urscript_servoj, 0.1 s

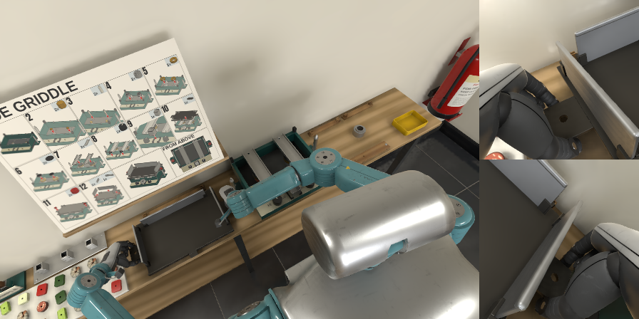R joints 87 -14 -92 74 40 -88 91, 499 154 -2, -1 0 -100, 100 -1 -1, 23, tips 15 20 124, 16 71 125, 7 45 63. L joints 26 56 12 69 83 -76 -18, 501 534 -3, 0 -43 -91, -100 1 0, 22, tips 15 -20 124, 15 -70 125, 6 -45 62. Torso joints 242. Base. Camera 71 209 912, 54 -16 -83, -45 -88 -12
servoj([1.5159, -0.2461, -1.6069, 1.2996, 0.7004, -1.5299, 1.5896]) # right
rq_move(194) # right
set_thumb([0.015, 0.020, 0.124]) # right
set_index([0.016, 0.071, 0.125]) # right
set_middle([0.007, 0.045, 0.063]) # right
servoj([0.4510, 0.9796, 0.2152, 1.1981, 1.4555, -1.3254, -0.3058]) # left
rq_move(196) # left
set_thumb([0.015, -0.020, 0.124]) # left
set_index([0.015, -0.070, 0.125]) # left
set_middle([0.006, -0.045, 0.062]) # left
set_torso([0.242])
set_base([0.000, 0.000, 0.0000])

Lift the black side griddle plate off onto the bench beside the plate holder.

servoj([1.5194, -0.2460, -1.6039, 1.3008, 0.7037, -1.5328, 1.5876]) # right
rq_move(233) # right
set_thumb([0.016, 0.029, 0.123]) # right
set_index([0.016, 0.063, 0.124]) # right
servoj([0.4526, 0.9822, 0.2152, 1.2007, 1.4561, -1.3281, -0.3025]) # left
rq_move(236) # left
set_thumb([0.016, -0.029, 0.123]) # left
set_index([0.016, -0.063, 0.123]) # left
set_base([0.000, 0.000, -0.0003])
